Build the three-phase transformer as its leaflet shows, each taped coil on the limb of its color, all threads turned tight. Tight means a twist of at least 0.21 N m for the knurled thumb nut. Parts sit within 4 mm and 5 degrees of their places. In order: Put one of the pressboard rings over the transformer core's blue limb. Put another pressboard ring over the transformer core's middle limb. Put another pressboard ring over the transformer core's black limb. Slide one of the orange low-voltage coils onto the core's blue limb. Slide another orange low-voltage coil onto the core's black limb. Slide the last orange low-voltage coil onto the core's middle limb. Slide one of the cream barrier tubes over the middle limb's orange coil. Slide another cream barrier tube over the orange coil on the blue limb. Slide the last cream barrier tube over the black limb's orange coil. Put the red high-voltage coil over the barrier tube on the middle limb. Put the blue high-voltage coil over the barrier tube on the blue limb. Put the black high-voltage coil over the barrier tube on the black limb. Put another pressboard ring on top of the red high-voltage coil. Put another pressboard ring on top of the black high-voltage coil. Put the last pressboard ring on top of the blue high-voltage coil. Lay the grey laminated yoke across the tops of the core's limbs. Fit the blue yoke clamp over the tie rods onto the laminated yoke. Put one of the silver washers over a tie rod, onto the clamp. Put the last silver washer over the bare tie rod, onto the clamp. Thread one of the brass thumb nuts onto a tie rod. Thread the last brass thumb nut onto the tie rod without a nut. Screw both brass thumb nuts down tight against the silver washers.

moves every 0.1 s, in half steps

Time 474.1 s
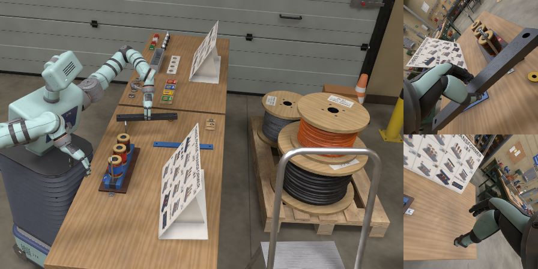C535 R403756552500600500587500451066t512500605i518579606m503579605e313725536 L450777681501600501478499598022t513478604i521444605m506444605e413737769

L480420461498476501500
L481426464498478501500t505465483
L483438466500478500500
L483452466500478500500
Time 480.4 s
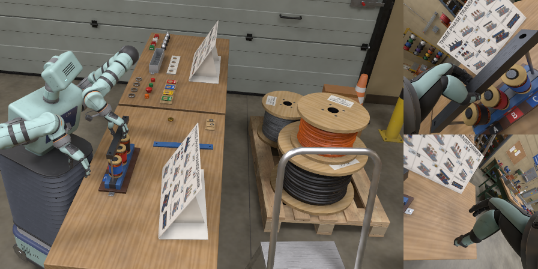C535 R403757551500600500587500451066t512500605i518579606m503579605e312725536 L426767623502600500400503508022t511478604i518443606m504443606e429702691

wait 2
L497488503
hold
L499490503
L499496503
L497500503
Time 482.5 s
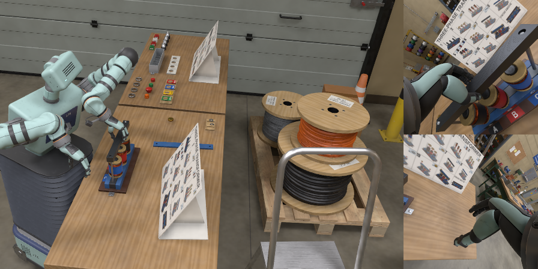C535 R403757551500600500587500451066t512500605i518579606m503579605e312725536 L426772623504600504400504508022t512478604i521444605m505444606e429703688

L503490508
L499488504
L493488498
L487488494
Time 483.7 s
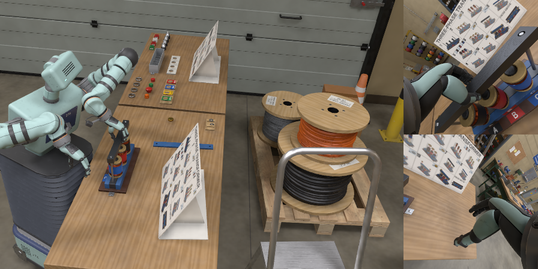C535 R403756551500600500587500451066t512500605i518579606m503579605e313725536 L427772622504600504400503508022t512478604i520444605m505444606e429703687

hold
hold
L495486504
L498488501
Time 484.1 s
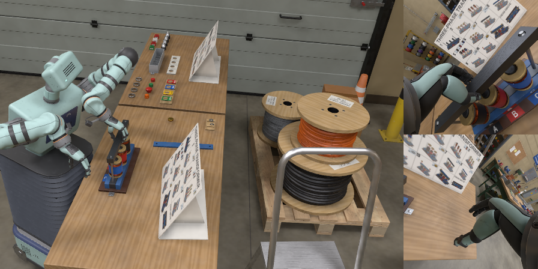C535 R403757551500600500587500451066t512500605i518579606m503579605e312725536 L426772623504600504400504508022t512478604i520444605m505444606e428703688

hold
L498488501
hold
hold
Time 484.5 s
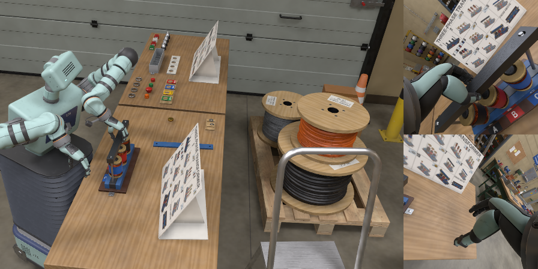C535 R403757551500600500587500451066t512500605i518579606m503579605e312725537 L426772622504600504400503508022t512478604i520444605m505444606e428703687

hold
L497498503501500502500
L497510503
L499512503
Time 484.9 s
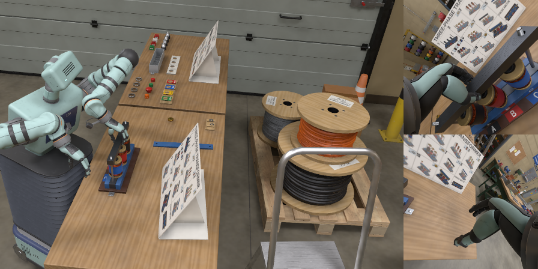C535 R403757551500600500587500451066t512500605i518579606m503579605e312725536 L426774622503600505400502508022t512478604i520444605m505444606e429704687

L499508503
L497504503501500502500
L497500503t505466484m499519490
L497494503
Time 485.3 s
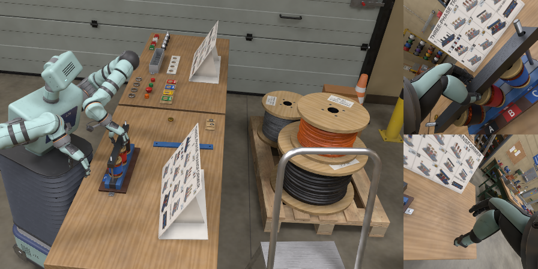C535 R403757551500600500587500451066t512500605i518579606m503579605e312725537 L426778622502600505400502508022t512478604i520444605m504444606e430706685

L497490503
hold
hold
R497478503 L497496503t502482494i499510497m501510496
R499462503 Lt500501500i500501500m500501500
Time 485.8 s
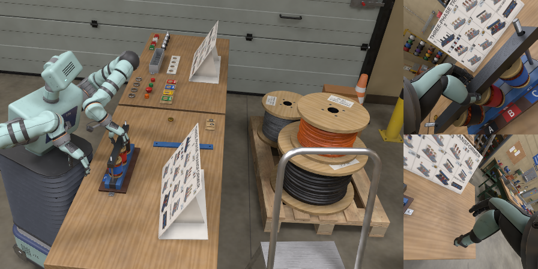C535 R403754551500600500587500451066t512500605i518579606m503579605e313724537 L426779622502600505400502508023t512479604i520444605m504444606e430706685

R499462503 L497492503500500500500i500499500m500499500
R499470503 L499490503t500501500i500498500m499499500
R499482503 L502474506500502500500t500501500i500498500m499498500
L507460508500506500500t500502500i500498500m500498500
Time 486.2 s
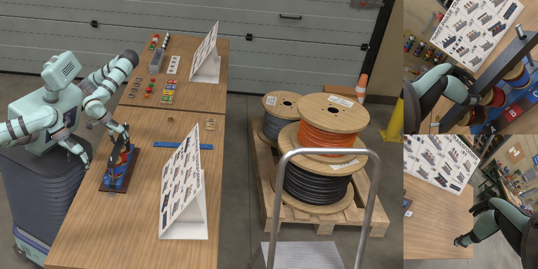C535 R403749551500600500587500451066t512500605i518579606m503579605e314723537 L427775623502600505401502510028t512482605i520441606m503441606e430705686

R499494504 L517462511501512502500t501508500i500493500m501492500
L529472515501516502500t501511500i500489500m501489500
L542484521498524501500t501508500i500492500m501491500e543538555
L547496526498530501500m501496499
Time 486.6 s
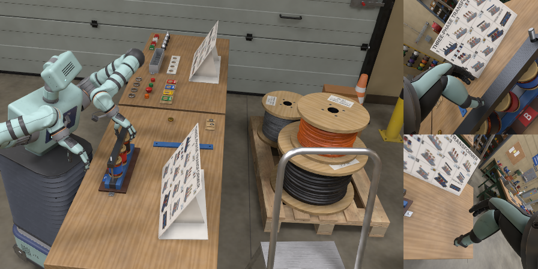C535 R403749551500600500587500451066t512500605i518579606m503579605e314723537 L434770626502600504403501525047t513491605i520431606m504431606e435708697

L553504530501532502500m501499499
L556510531501534502500
L555516529498536501500
L555522529498536501500
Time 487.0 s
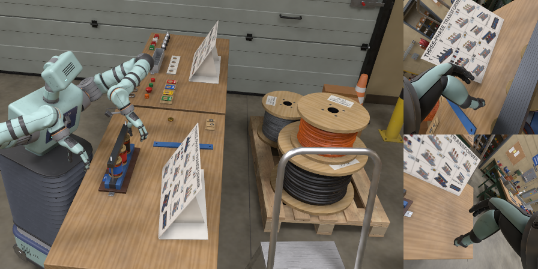C535 R403749551500600500587500451066t512500605i518579606m503579605e314723537 L447774632502600503414500550048t513492605i520431606m505431605e444721713

L558528530498536501500t500499500
L557530529498536501500
L555530529498536501500
L555528529497536499500
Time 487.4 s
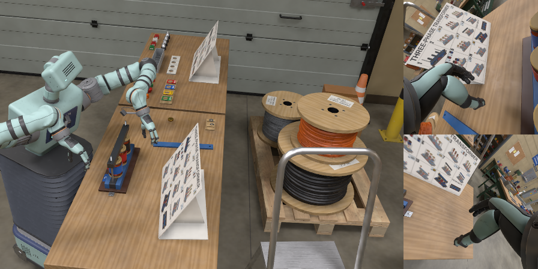C535 R403749551500600500587500451066t512500605i518579606m503579605e314723537 L460781638502600502431500572048t513491605i520431606m505431605e446734728

L557528529499534498500
L557530529500534500500
L557530529498536501500
L557530529498536501500
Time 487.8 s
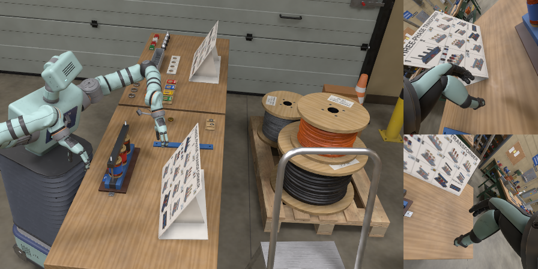C535 R403749551500600500587500451066t512500605i518579606m503579605e314723537 L471787644502600501450500586048t513491605i520431606m505431605e445741737

L557530529500536500500
L557530529500536500500
L554530527500536500500
L554530525500536500500
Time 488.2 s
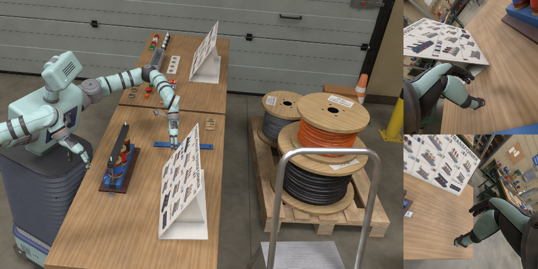C535 R403749551500600500587500451066t512500605i518579606m503579605e314723537 L486796651501600500479500598048t513491605i520431606m505431605e446748738

L551526524500532500500
L543522521500528500500
L531516516500522500500
L521510512499516498500
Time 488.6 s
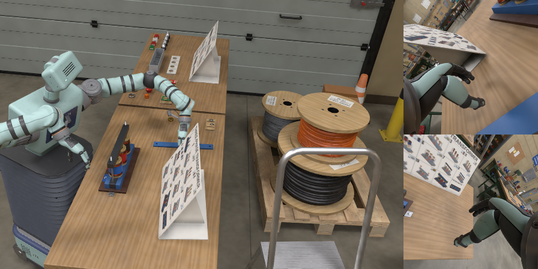C535 R403749551500600500587500451066t512500605i518579606m503579605e314723537 L494801654499600500497500600048t513491605i520431606m505431605e449754734

L509504507
hold
L498496501502500499500
hold
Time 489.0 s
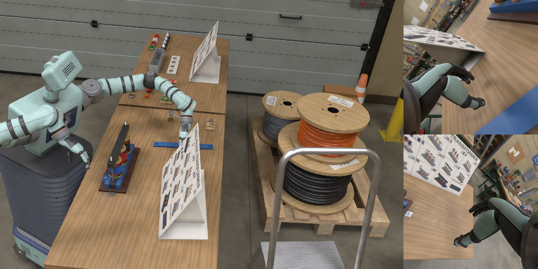C535 R403749551500600500587500451066t512500605i518579606m503579605e314723537 L496801655500600500500500600048t513491605i520431606m505431605e449756733

hold
hold
hold
L497494499
R496498499
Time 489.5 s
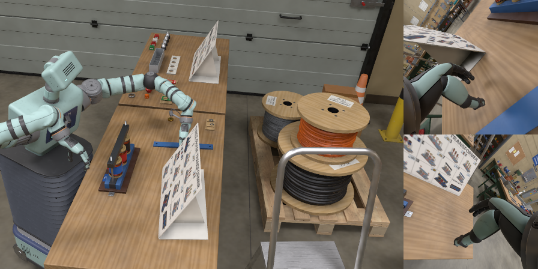C535 R403749551500600500587500451066t512500605i518579606m503579605e314723537 L496801655500600500500500600048t513491605i520431606m505431605e449755733

L497496499
hold
R498496501
hold
B498504500
